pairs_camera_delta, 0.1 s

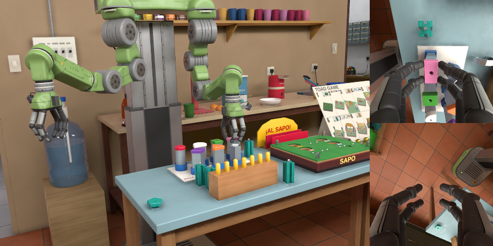R -445 43 1087, 5 98 20, 47 -20 86, 34, tips 19 -25 146, 18 25 146, -18 25 146, -18 -25 146. L 200 62 1348, 5 98 19, 40 16 -90, 26, tips 18 20 146, 18 -22 146, -18 -21 146, -18 20 146. Base. Camera 1236, -5 -98 -20

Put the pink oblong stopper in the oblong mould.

R: position x=+0 y=+0 z=+0 grip=+1 thumb thumb_x=+0 thumb_y=-2 thumb_z=+0 index index_x=+0 index_y=+2 index_z=+0 middle middle_x=+0 middle_y=+2 middle_z=+0 ring ring_x=+0 ring_y=-2 ring_z=+0 | L: position x=+0 y=+1 z=+1 rotation rx=+0.0 ry=-0.1 rz=+0.0 grip=-1 thumb thumb_x=+0 thumb_y=+1 thumb_z=+0 index index_x=+0 index_y=+0 index_z=+0 middle middle_x=+0 middle_y=+0 middle_z=+0 ring ring_x=+0 ring_y=+1 ring_z=+0 | base forward=+0 left=+0 turn_left=+0.0
